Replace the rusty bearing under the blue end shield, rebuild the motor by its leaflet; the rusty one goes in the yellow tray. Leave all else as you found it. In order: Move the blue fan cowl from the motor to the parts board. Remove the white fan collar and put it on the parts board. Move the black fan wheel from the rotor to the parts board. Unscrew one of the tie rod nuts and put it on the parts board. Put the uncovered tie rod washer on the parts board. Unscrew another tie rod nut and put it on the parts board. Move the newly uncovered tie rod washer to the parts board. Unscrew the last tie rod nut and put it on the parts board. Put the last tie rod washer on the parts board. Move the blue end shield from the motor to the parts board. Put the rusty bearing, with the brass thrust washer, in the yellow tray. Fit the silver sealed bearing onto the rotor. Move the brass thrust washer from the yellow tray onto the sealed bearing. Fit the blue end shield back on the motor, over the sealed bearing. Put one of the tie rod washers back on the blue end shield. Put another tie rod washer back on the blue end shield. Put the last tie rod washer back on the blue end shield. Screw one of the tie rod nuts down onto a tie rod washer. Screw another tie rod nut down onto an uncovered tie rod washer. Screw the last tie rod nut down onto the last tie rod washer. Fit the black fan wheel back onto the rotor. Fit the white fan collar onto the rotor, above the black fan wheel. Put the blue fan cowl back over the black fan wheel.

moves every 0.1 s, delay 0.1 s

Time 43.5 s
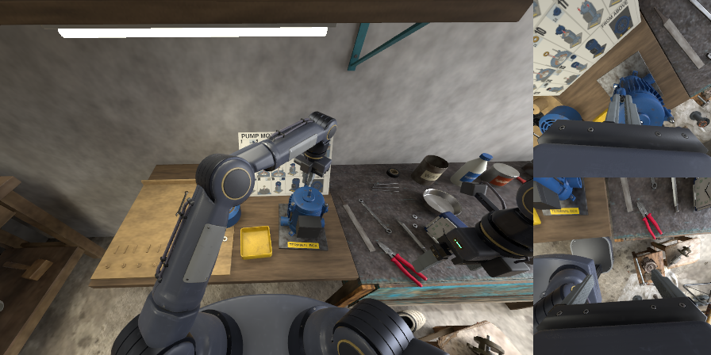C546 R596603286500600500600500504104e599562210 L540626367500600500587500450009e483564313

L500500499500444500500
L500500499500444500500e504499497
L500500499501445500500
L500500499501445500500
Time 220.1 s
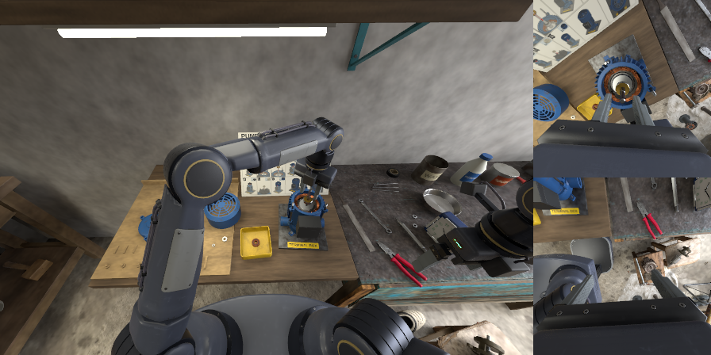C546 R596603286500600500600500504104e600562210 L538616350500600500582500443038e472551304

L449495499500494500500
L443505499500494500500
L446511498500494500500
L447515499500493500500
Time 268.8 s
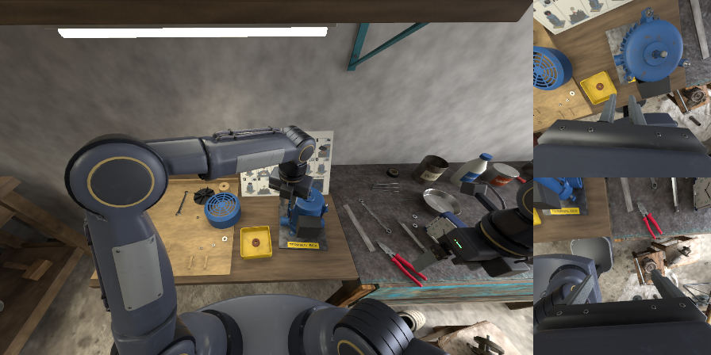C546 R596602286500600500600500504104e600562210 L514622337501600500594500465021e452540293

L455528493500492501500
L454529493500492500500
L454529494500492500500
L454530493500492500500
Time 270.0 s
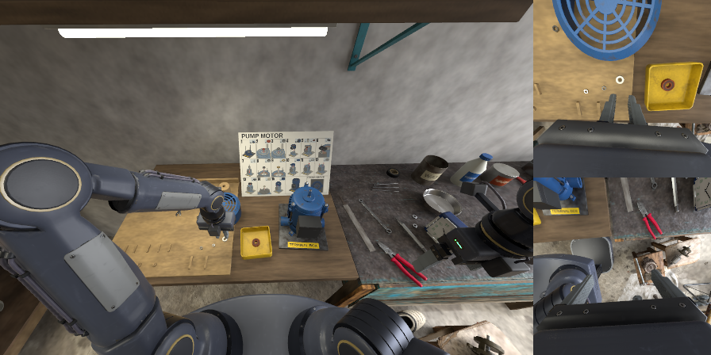C546 R596602286500600500600500504104e600562210 L458660329500600500600500499021e431540288

L473522496500495501500
L485518498
L495512499
L499506499
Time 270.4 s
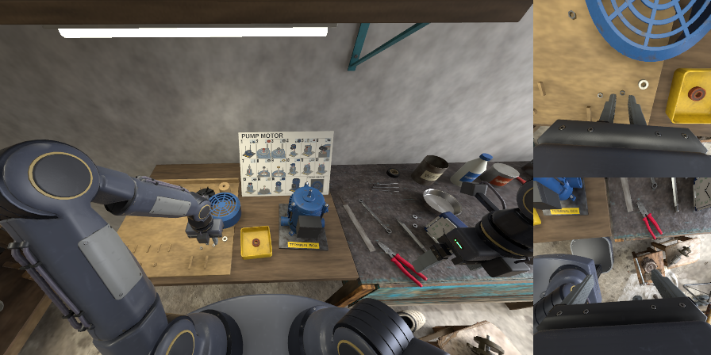C546 R596602286500600500600500504104e600562210 L451668328500600500600500503021e431543292

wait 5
L500499500
hold
L500500500
hold
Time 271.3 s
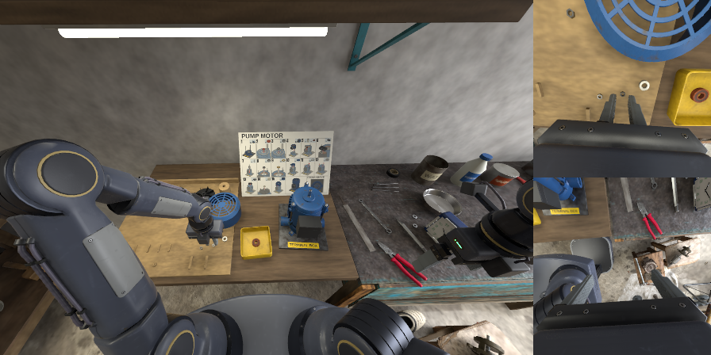C546 R596602286500600500600500504104e600562210 L451668328500600500600500503021e431543293

hold
L500508500
L500516500
L500517499500500499500
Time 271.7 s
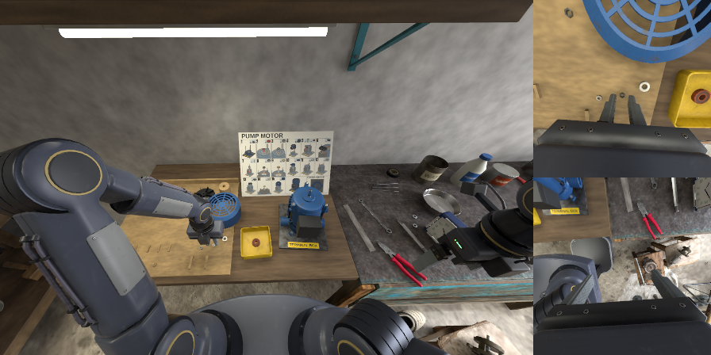C546 R596602286500600500600500504104e600562210 L451672328500600500600500503021e432544296

L500510499
L499505499
hold
hold
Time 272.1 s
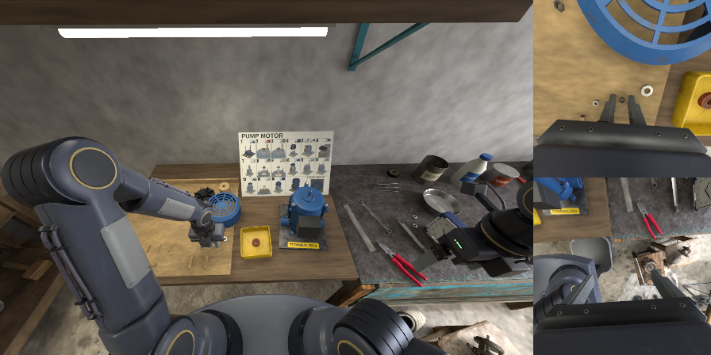C546 R596602286500600500600500504104e600562210 L451674328500600500600500503021e432546298

L499501499500499500495
hold
L500501499500500500500
L500501499
L500501499500500500495
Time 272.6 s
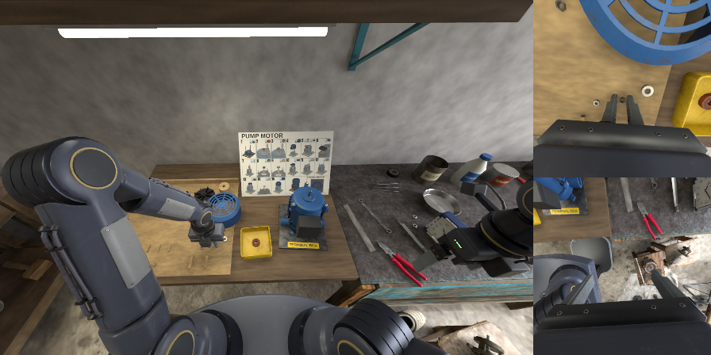C546 R596602286500600500600500504104e600562210 L451674328500600500600500503016e433546298

hold
L500501499500500500497
hold
L500501499500500500497
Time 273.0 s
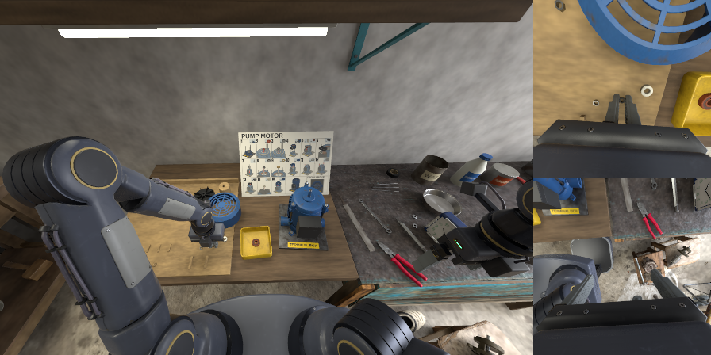C546 R596602286500600500600500504104e600562210 L451674328500600500600500504009e433546298

hold
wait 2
L499491499500500500495
L502480500500499500500
L514471506500491500500
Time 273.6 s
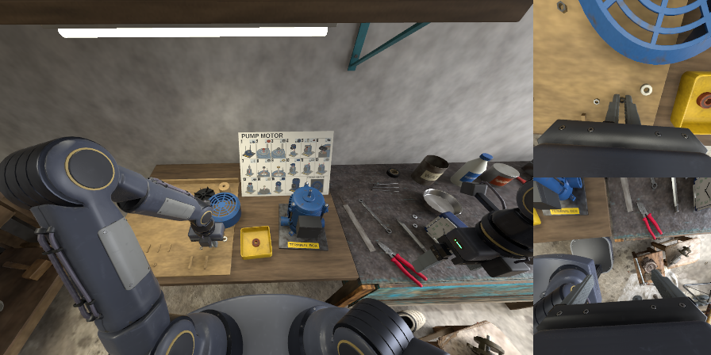C546 R596602286500600500600500504104e600562210 L452670328500600500600500504009e432544295

L527468512500483500500
L536466516500477500500
L539467516500476500500
L541467517500474499500e516495497
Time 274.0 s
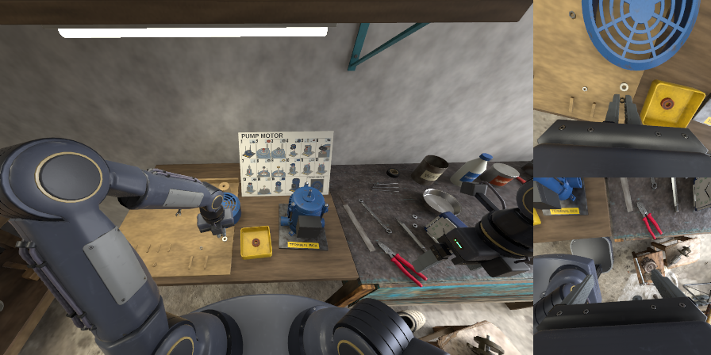C546 R596602286500600500600500504104e600562210 L465657334499600500595500533009e438540290

L541467518500474499500e517497499
L540468518500474500500e519498501
L540468517500475500500
L540468517500475500500
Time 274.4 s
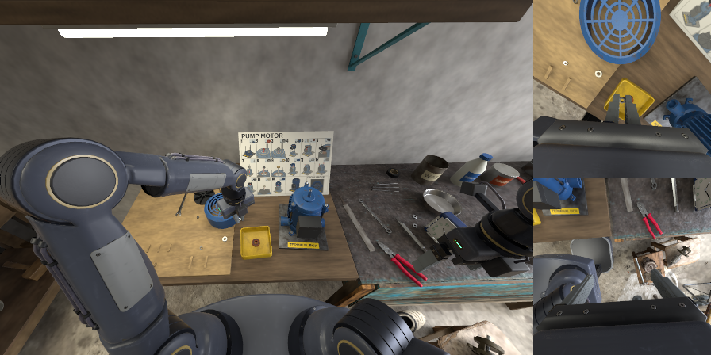C546 R596602286500600500600500504104e600562210 L482643342499600500576500565009e446539290

L540468517500474500500
L540468517500474500500
L541467518501474499500
L541469518501474500500
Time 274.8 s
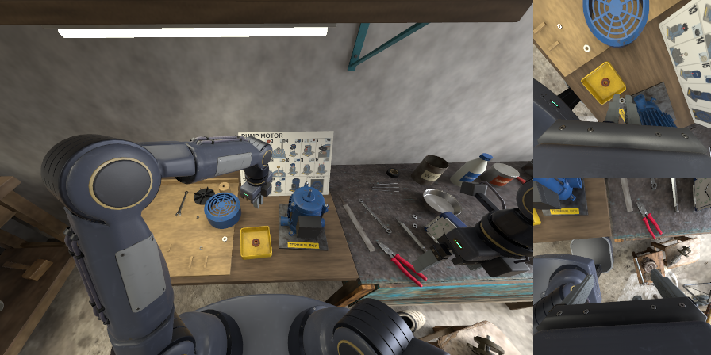C546 R596602286500600500600500504104e600562210 L499630349500600500547500588009e456539292

L543472519500474500500
L545479519500474500500
L547485521501473500500
L548491521501473500500
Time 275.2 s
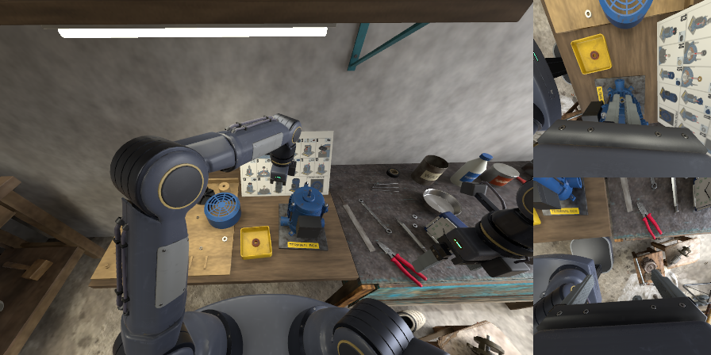C546 R596603286500600500600500504104e600562210 L518621358499600500510500599009e472545297

L548496521500474499500
L545500520500477499500
L537503517501481499500
L523508510501487500500
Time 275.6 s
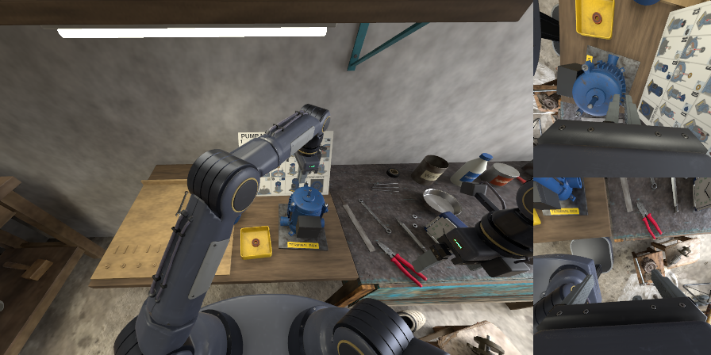C546 R596603286500600500600500504104e600562210 L537620366499600499477500597009e488559304

L509511503501494500500
L501508500
hold
hold
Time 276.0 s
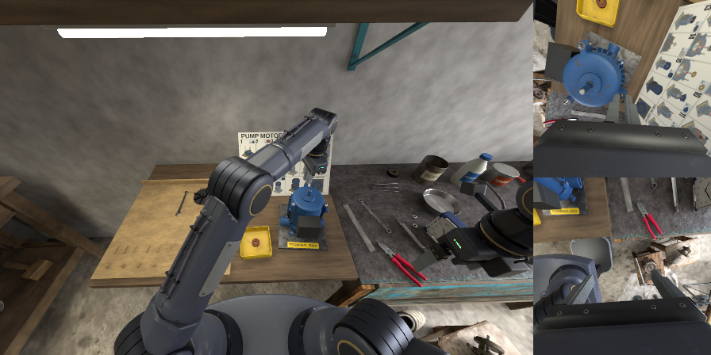C546 R596603286500600500600500504104e600562210 L539624367499600500472500596009e491561305

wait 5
L499502498
L499505498
L499507499
L499506499
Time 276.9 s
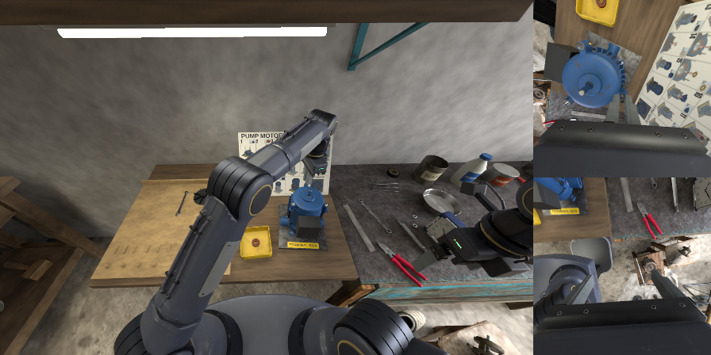C546 R596603286500600500600500504104e600562210 L539625367499600500472500596009e491561305

hold
hold
L499501499500522499500
L499501499500545499500
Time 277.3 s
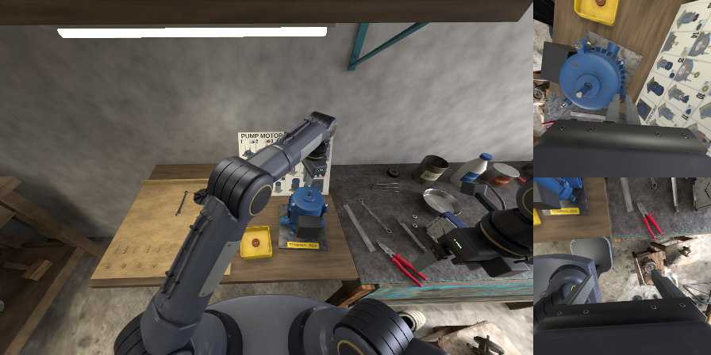C546 R596603286500600500600500504104e600562210 L539626367500600500474500597009e490561306

L499501499500556500500
L498501499500556500500
L499501499500557500500
L498501499500558500500
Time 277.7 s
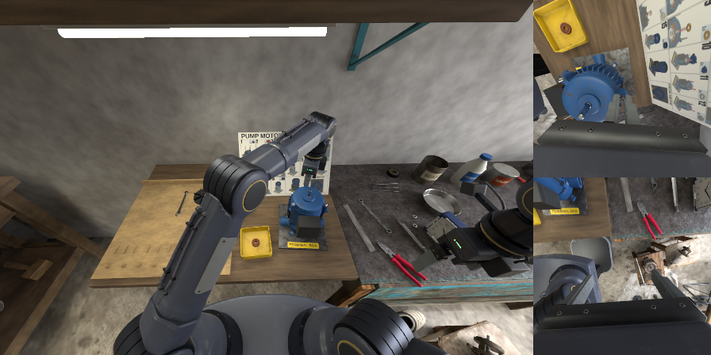C546 R596603286500600500600500504104e600562210 L539626367500600500540500592009e488561307

L498501498500557500500
L498501498500557500500
L498501498499557501500
L498501498499556501500
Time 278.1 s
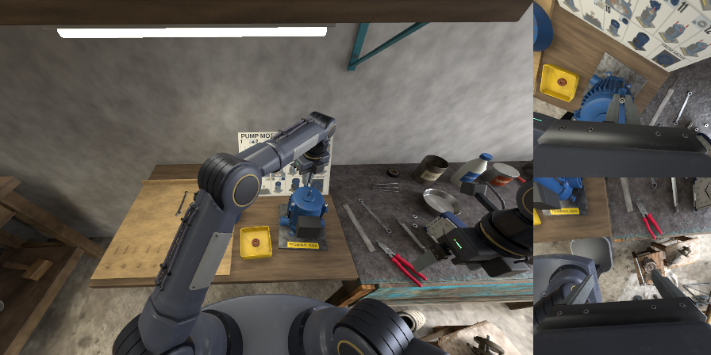C546 R596603286500600500600500504104e600562210 L539626367500600501597499525009e485562310

L498501498500557500500
L498501498500557500500
L498501498500556500500
L498501498499556501500
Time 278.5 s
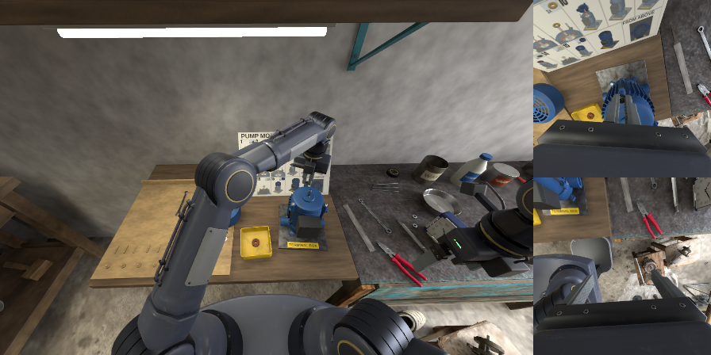C546 R596603286500600500600500504104e600562210 L539626367500600501585500447009e482563312

L498501498500557501500
L498501498500556500500
L498501498500557500500
L498501499500558500500
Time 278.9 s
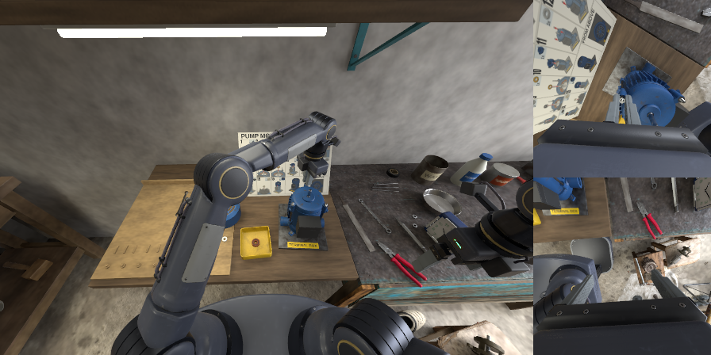C546 R596603286500600500600500504104e600562210 L539626367501600500520500402009e480565315

L498500499500556501500e495508508
L498500499500557501500
L498500499500556500500
L498500499500556500500
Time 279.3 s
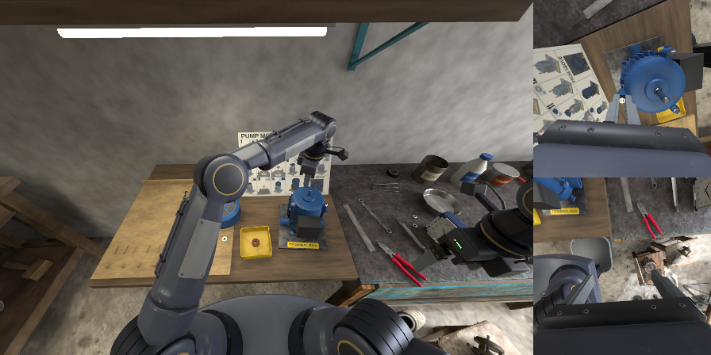C546 R596602286500600500600500504104e600562210 L539626367500600500443500418009e478567317

L498500499500556500500
L498500499500555500500
L498500499500556500500
L498500499500553500500
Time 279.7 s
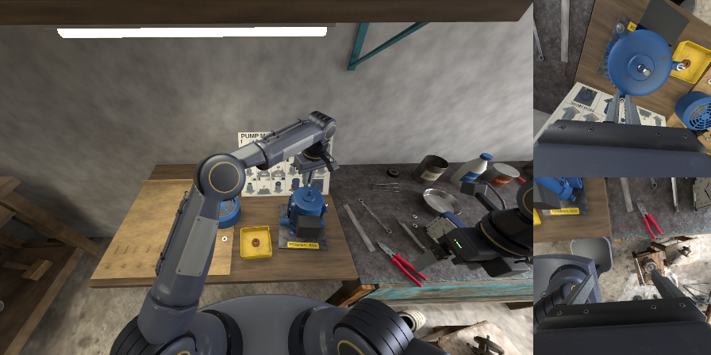C546 R596602286500600500600500504104e600562210 L539626367500600500401500484009e477569319

L498500499500534500500
L498500499500513500500
hold
hold
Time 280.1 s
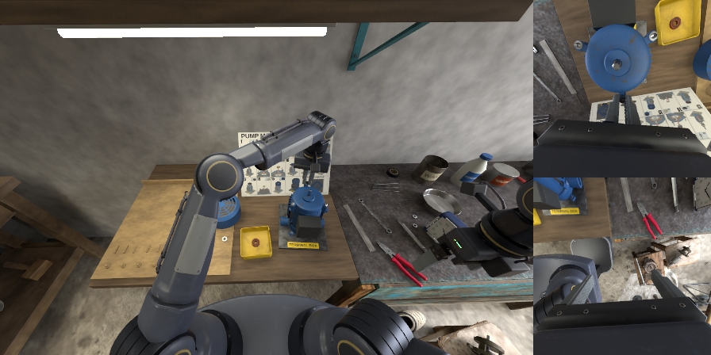C546 R596602286500600500600500504104e600562210 L539626367500600500403500524009e476570320

L498500499500500500510
L498500499500500500507
hold
hold
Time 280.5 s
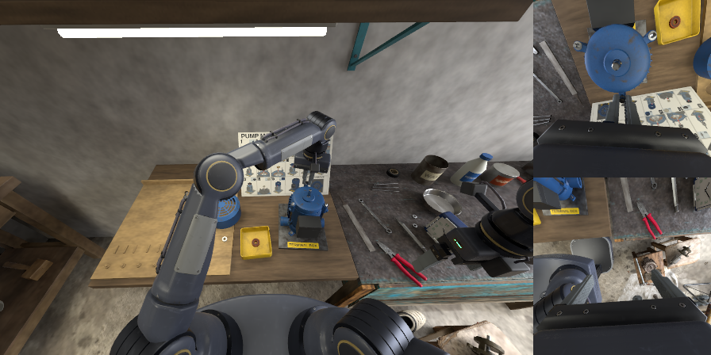C546 R596602286500600500600500504104e600562210 L539626367500600500403500525009e476570320

hold
hold
L500499498500496500500
L500499498500477500500
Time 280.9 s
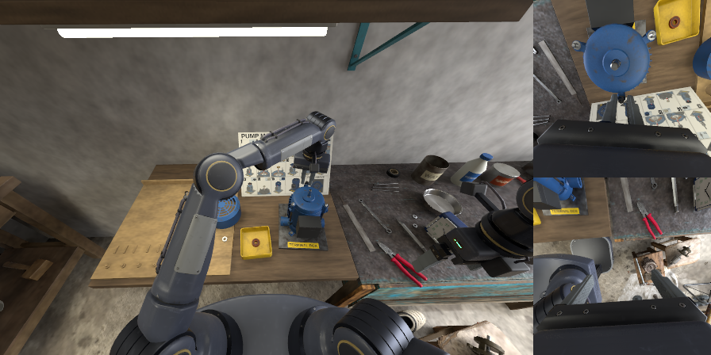C546 R596602286500600500600500504104e600562210 L539626367500600500403500522016e476570320

L499499499500457500500
L499499499500446500500
L499499499500445500500
L499499499500444500500
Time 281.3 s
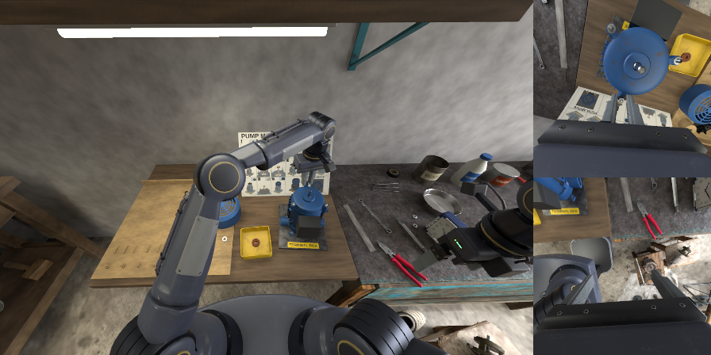C546 R596602286500600500600500504104e600562210 L539627367500600500411500455016e478568318

L499499499500444500500e504498497
L499499498500443500500
L499499499500443500500
L499498499500445500500
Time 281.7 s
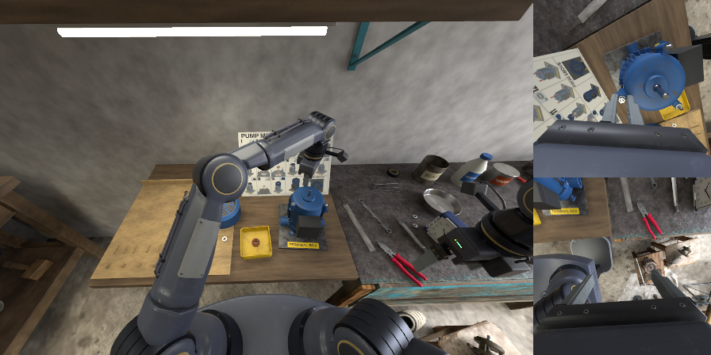C546 R596602286500600500600500504104e600562210 L539626367500600500471500404016e479566316

L499499499500444500500
L499499499500444500500
L499499499500443500500
L499498499500445500500
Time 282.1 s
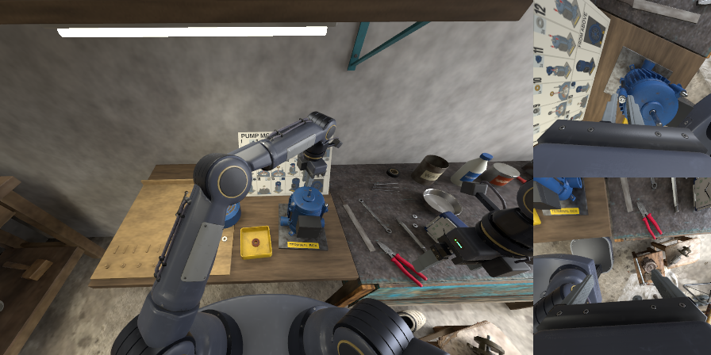C546 R596602286500600500600500504104e600562210 L539626367500600500549500413016e481564314

L499499499500444500500
L499499499500444500500
L499499499500444500500
L499499499500444500500
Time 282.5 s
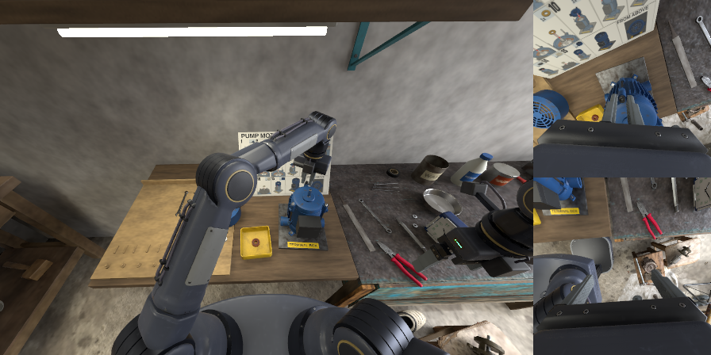C546 R596602286500600500600500504104e600562210 L539626367500600500597500474016e484563311

L499499499500443500500
L499499499500445500500e504498497
L499499499500444500500
L499499499500444500500
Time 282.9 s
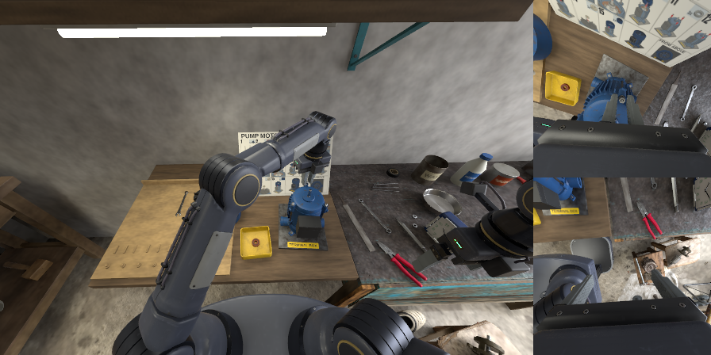C546 R596603286500600500600500504104e600562210 L539626367500600500586500552016e486562310

L499499498500444500500
L499499498500443500500
L499499499500444500500
L499499499501444500500
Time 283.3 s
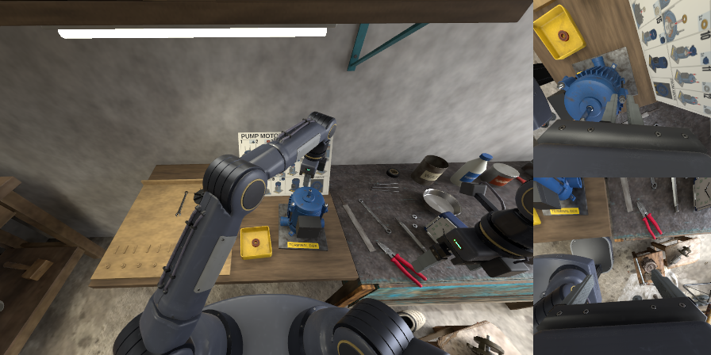C546 R596603286500600500600500504104e600562210 L539626367500600499522501598016e489562307

L499499499501448500500
L499498498500466500500
hold
hold
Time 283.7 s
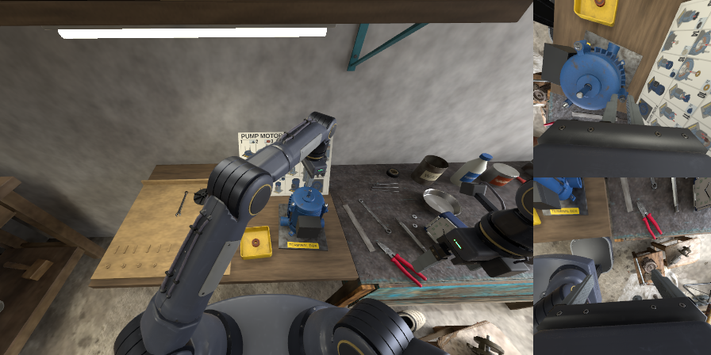C546 R596603286500600500600500504104e600562210 L539626367500600500472500596016e491562306

L499500499500500500484
hold
L499499499
hold
hold
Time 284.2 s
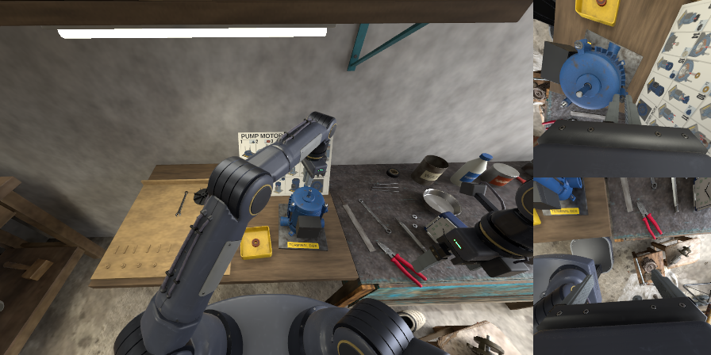C546 R596603286500600500600500504104e600562210 L539626367500600500472500596009e491562306

hold
L499499499500504500500
L499499499500523500500
L499499499500543499500
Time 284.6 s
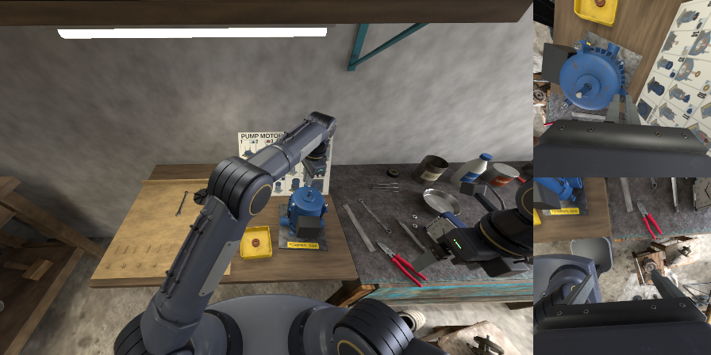C546 R596603286500600500600500504104e600562210 L539626367499600500484500599009e491562306

L499499499500553499500
L499499499500555499500
L499499499500557500500
L499499499500556500500
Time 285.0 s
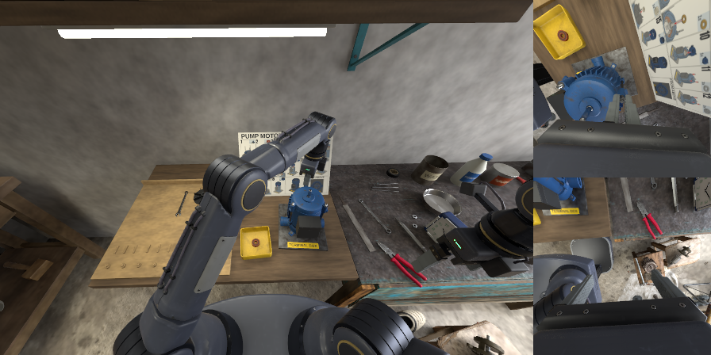C546 R596603286500600500600500504104e600562210 L539626367500600500558500581009e488562308

L499499499500557500500
L499499499500556500500
L499499499500555500500
L499499498500556500500
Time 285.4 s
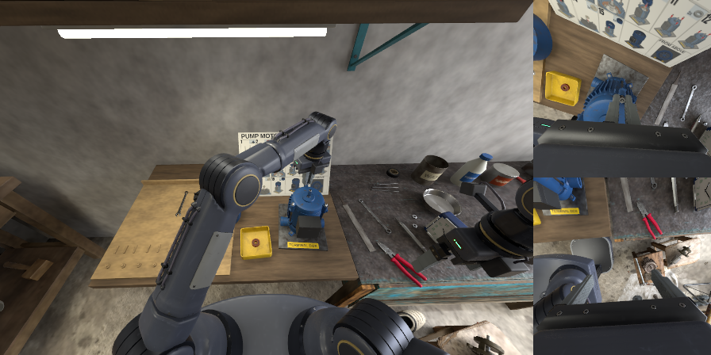C546 R596603286500600500600500504104e600562210 L539626367500600500599500514009e485563310

L499499498500556500500
L499499498499556500500
L499499498499557500500
L498499498500556500500e492506508
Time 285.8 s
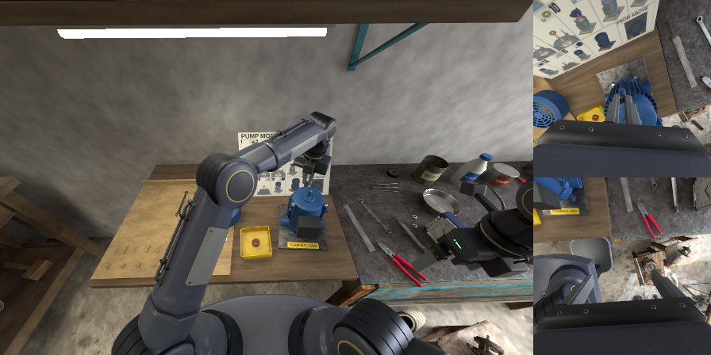C546 R596603286500600500600500504104e600562210 L539626367500600500578500438009e483564313

L498499498500555499500
L498499499500557500500
L498499499500556500500
L498499499500556500500
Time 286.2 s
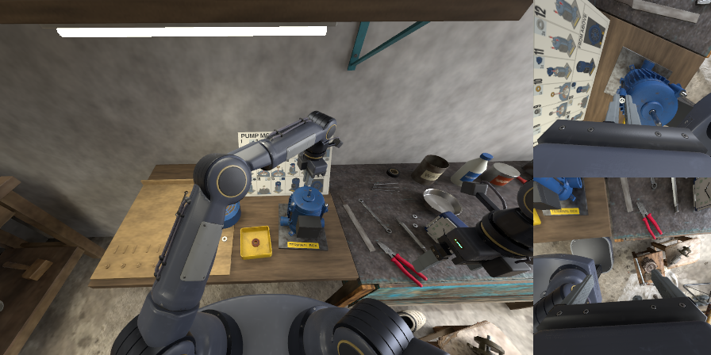C546 R596602286500600500600500504104e600562210 L539626367500600500510500401009e480565315

L498499499500556500500
L498499499500557500500
L498499499500556500500
L498499499500555500500
